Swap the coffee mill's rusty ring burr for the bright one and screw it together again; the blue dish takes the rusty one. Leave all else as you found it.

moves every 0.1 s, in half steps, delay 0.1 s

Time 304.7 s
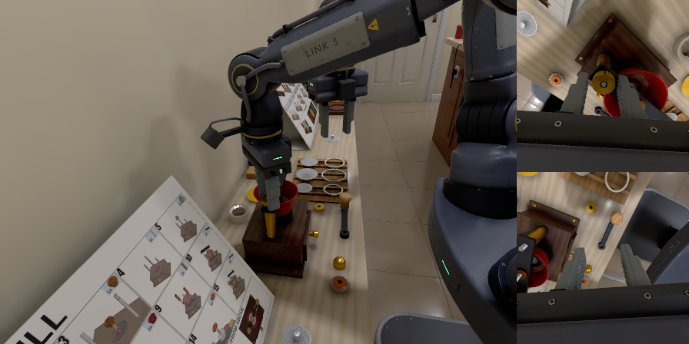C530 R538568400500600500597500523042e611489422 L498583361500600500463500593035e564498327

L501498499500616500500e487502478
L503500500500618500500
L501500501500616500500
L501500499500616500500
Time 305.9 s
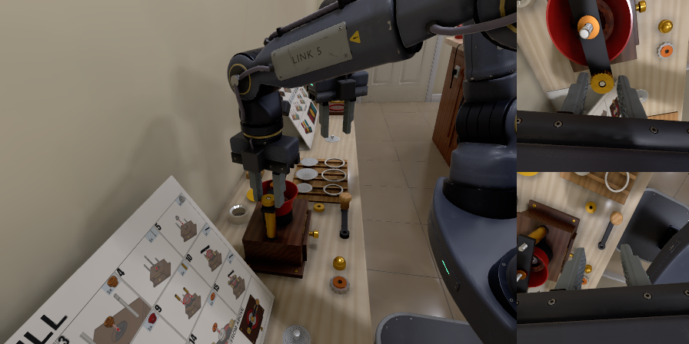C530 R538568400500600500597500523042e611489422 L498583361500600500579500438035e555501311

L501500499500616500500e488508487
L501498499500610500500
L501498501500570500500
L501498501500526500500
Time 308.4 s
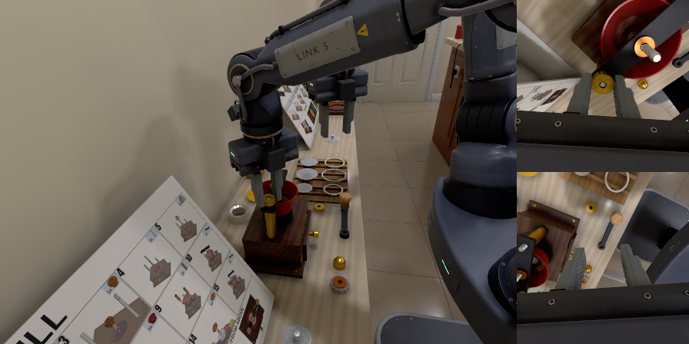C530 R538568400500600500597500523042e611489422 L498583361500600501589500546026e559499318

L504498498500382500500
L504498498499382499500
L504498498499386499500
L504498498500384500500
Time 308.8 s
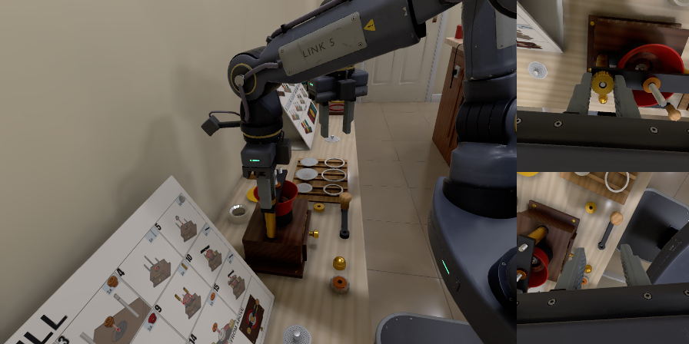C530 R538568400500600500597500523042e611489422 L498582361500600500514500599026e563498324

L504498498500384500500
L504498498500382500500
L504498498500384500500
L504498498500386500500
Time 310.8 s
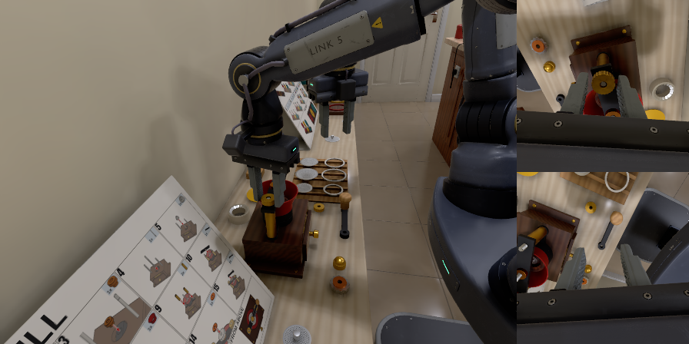C530 R538568400500600500597500523042e611489422 L498582361500600500416500554035e566498332

L503500500500616500500
L503500500500614500500
L503500500500618500500e484504478
L501498499500616500500
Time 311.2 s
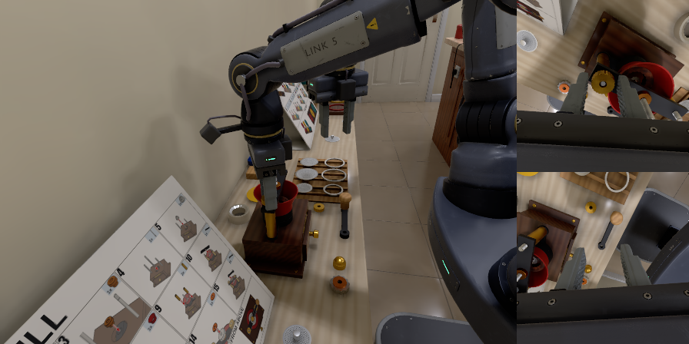C530 R538568400500600500597500523042e611489422 L498582361500600500494500600035e563497325

L501498499500616500500
L501498499500618500500
L503498500500616500500
L503498500500614500500
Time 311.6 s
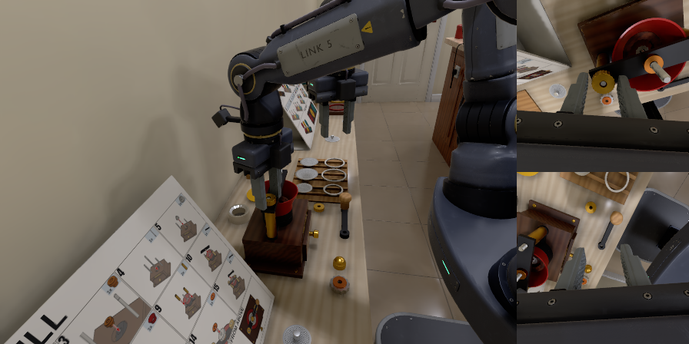C530 R538568400500600500597500523042e611489422 L498582361500600500571500571035e560498320

L501498499500616500500
L501498499500616500500
L501498499500614500500
L503500500500618500500
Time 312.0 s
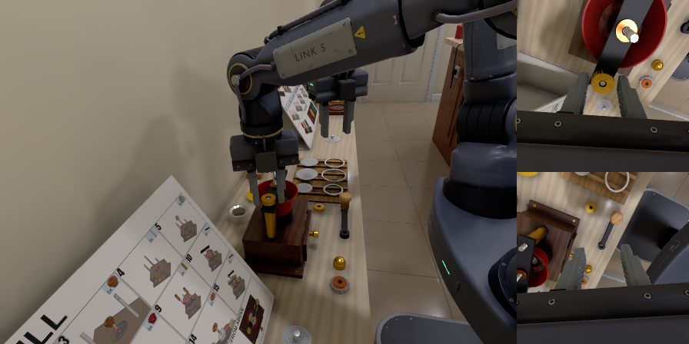C530 R538568400500600500597500523042e611489422 L498582361500600500600500497035e557500314

L503500500500618500500
L503500500500616500500
L501498499500616500500e488508487
L501498499501618501500
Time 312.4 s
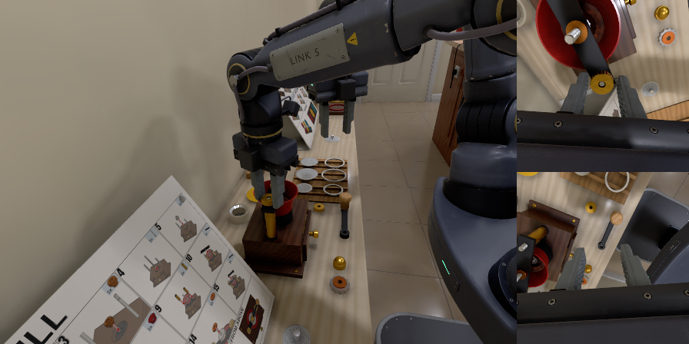C530 R538568400500600500597500523042e611489422 L498582361500600500572500431035e554502310

L501498501501612501500
L501498499500572500500
L503498500500526500500
hold
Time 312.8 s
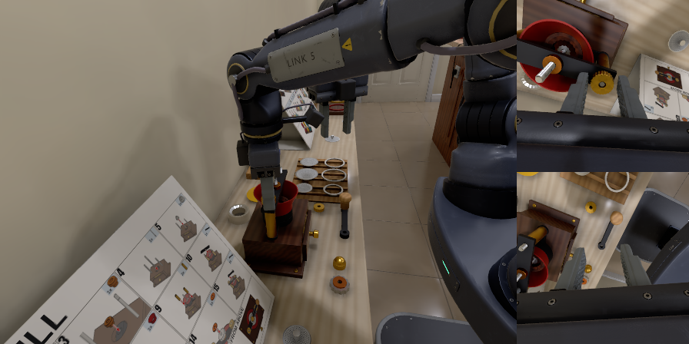C530 R538568400500600500597500523042e611489422 L498582361500600500498500400035e552503307

L503500500500500500482
hold
hold
L500498500
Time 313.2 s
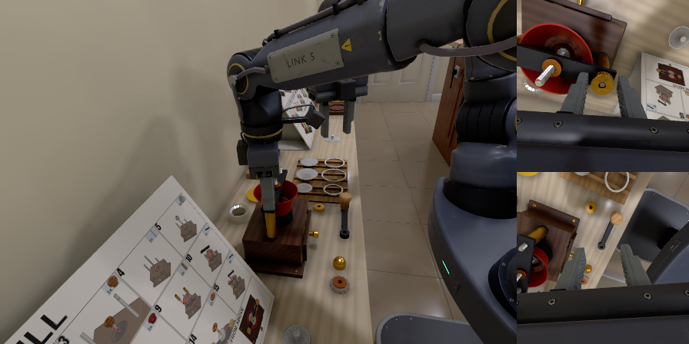C530 R538568400500600500597500523042e611489422 L498582361500600500496500400035e552503307

hold
L501498499
hold
hold
L501498499500452500500
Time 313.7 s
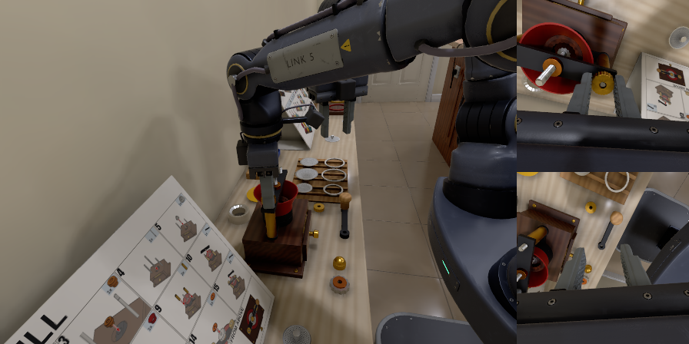C530 R538568400500600500597500523042e611489422 L498582361501600500496500400026e552503307

L501498499499406501500
L501498499499384501500
L501498499500382500500
L501498499500386500500
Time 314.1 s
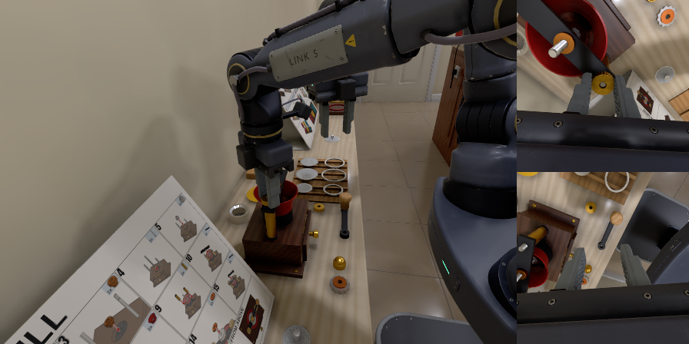C530 R538568400500600500597500523042e611489422 L498582361500600500556500417026e553502310

L503498497499382501500
L503498497499382501500
L503498497500386500500
L503498497500386500500
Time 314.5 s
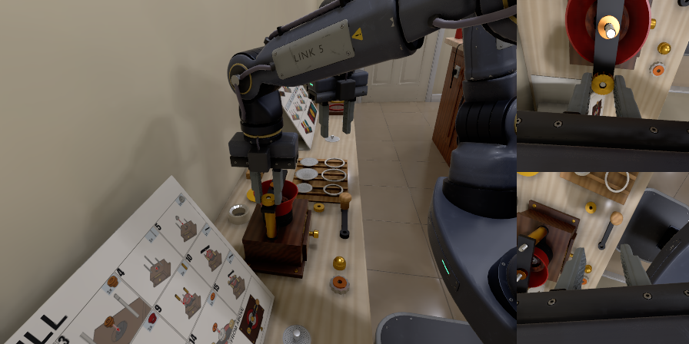C530 R538568400500600500597500523042e611489422 L498582361500600501599500486026e556500313

L503498497499382499500e516494530
L503498497499384499500
L503498497499384499500
L503498497500382500500
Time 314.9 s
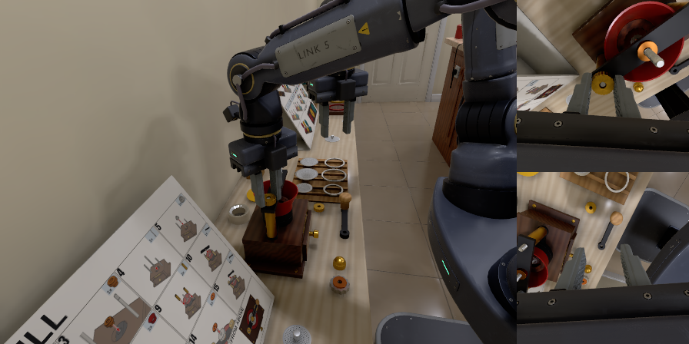C530 R538568400500600500597500523042e611489422 L498582361500600500577500564026e560498319

L504498498500382500500
L504498498499384499500
L504498498499386499500
L504498498500384500500
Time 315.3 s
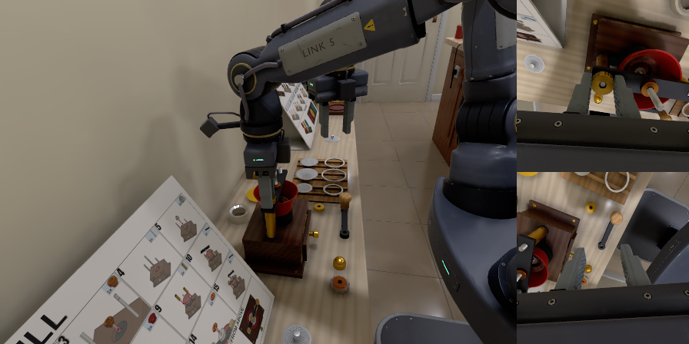C530 R538568400500600500597500523042e611489422 L498582361500600500503500600026e563498324

L504498498500384500500
L504498498500382500500
L504498498500384500500e515504540
L504498498500382500500
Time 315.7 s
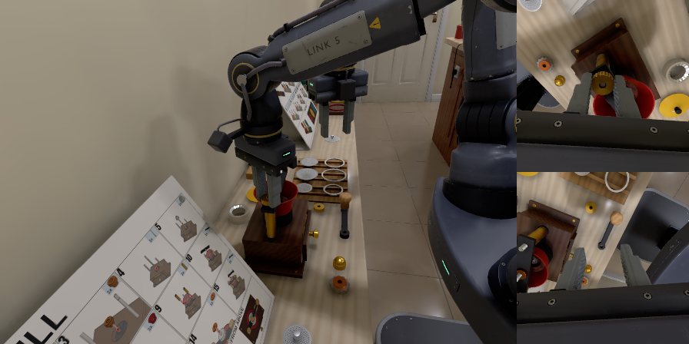C530 R538568400500600500597500523042e611489422 L498582361500600500436500577026e566498329

L504498498500384500500
L503498500500386500500
L503498500500390500510
L503498500500430500509
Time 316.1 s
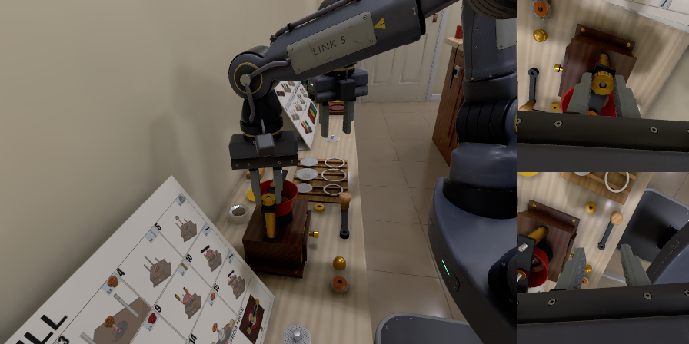C530 R538568400500600500597500523042e611489422 L498582361500600500400500494026e569499337

L503498500500472500500
hold
hold
hold
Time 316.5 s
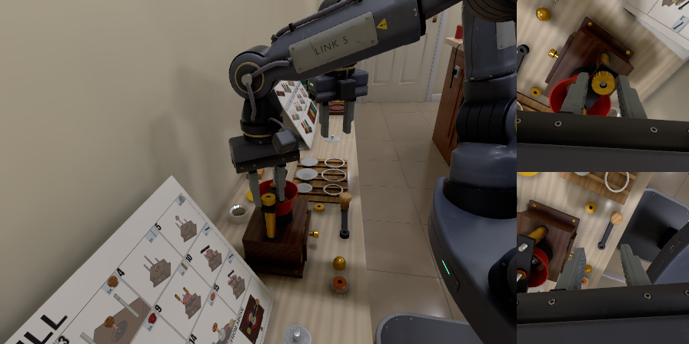C530 R538568400500600500597500523042e611489422 L498582361500600500404500473035e570499340

L501498499500508500500
L501498499500546500500
L501498499500588500500
L501500499500612500500
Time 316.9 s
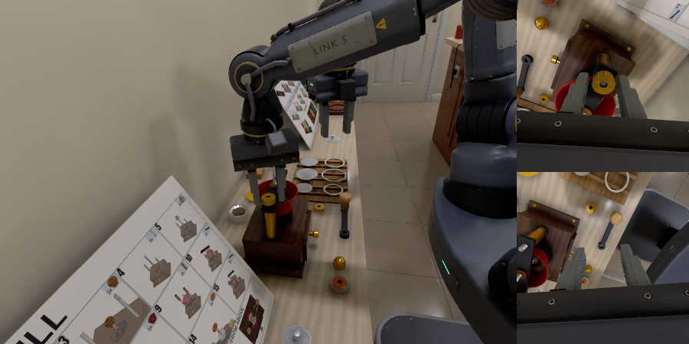C530 R538568400500600500597500523042e611489422 L498582361500600500400500494035e570499339

L501500499500616500500
L501498499500616500500
L503498500500616500500
L503498500500618500500
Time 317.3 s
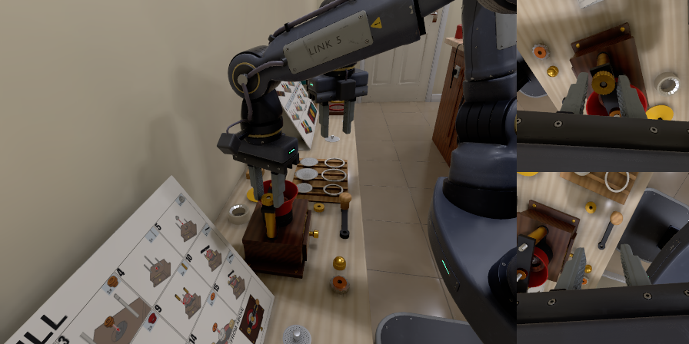C530 R538568400500600500597500523042e611489422 L498582361500600499429500570035e566498331

L501498499500616500500
L501498499501618499500e486502477
L501500499501616499500
L503500500500616500500
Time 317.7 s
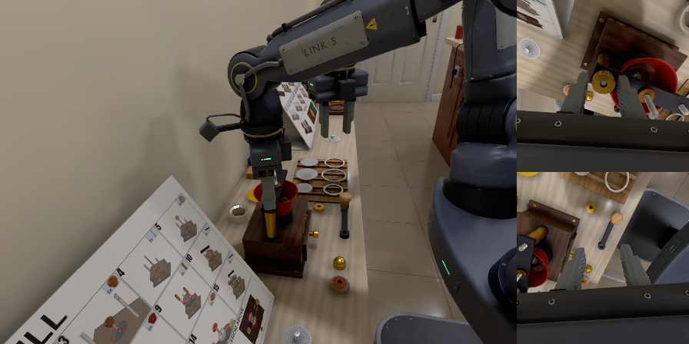C530 R538568400500600500597500523042e611489422 L498582361500600500505500600035e563498325

L503498500500614500500
L503498500500616500500
L501498499500618500500
L501498499500618500500
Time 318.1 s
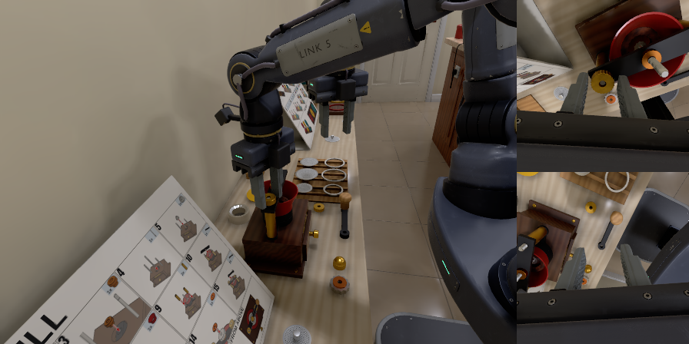C530 R538568400500600500597500523042e611489422 L498582361500600500577500564035e560498320

L501498499500614500500
L501498499500614500500
L503500500500616500500
L501500501501616501500
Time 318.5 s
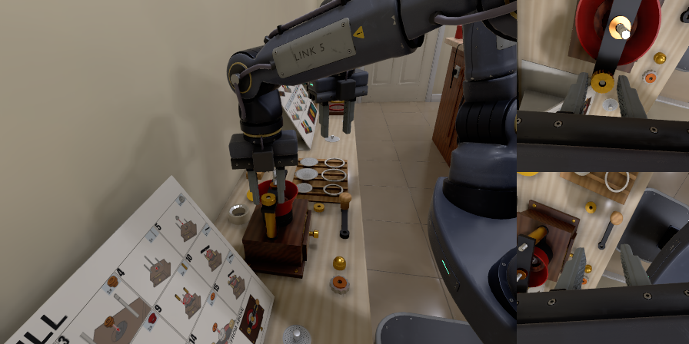C530 R538568400500600500597500523042e611489422 L498582361500600500599500485035e557500315

L503498500501614501500
L501498499500616500500
L501500499500614500500
L501500499500616500500
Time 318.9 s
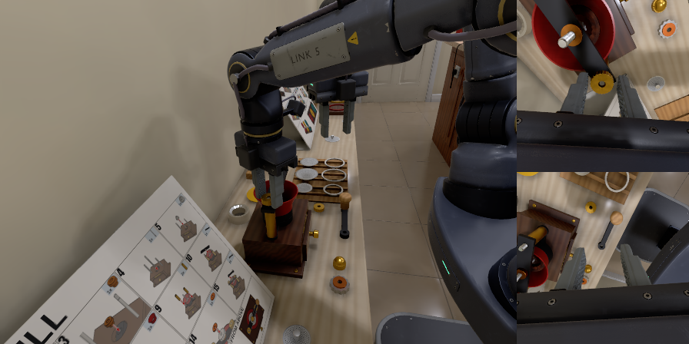C530 R538568400500600500597500523042e611489422 L498582361500600500564500423035e554501310

L503498500500608500500
L503498500500570500500e493504496
L501498501500526500500
hold
